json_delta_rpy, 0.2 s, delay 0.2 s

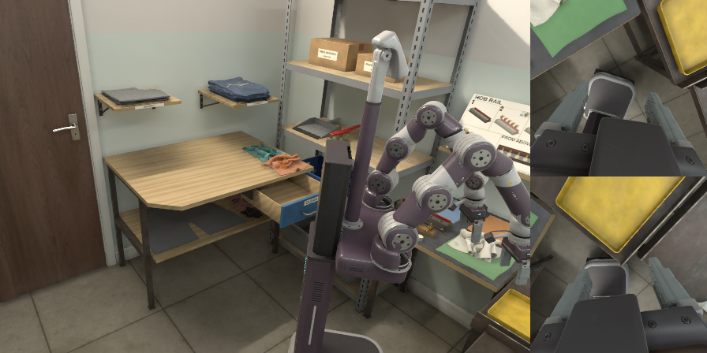R 458 -149 980, 17 3 -99, 14 -99 -1, 81. L 387 61 984, 18 2 -98, 14 -99 1, 80. Base. Camera -233 -1251 1744, -11 90 -43, 99 15 6

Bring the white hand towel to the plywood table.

{"base": {"forward": 15.2, "left": 8.1, "turn_left": 6.6}}
